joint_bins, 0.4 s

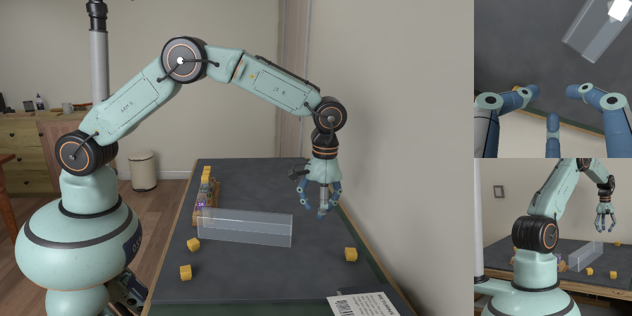R joints 8 39 70 2 63 -92, 592 -86 125, 0 1 -100, 13 99 1, 40, tips 0 -28 146, 24 14 146, -25 14 147. Torso joints 274. Base. Camera 383 -762 529, -1 93 -36, 100 0 -2

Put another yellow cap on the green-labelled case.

139 187 34 128 164 122 72 128 128 128 128 128 128 128 128 128 128 128 128 128
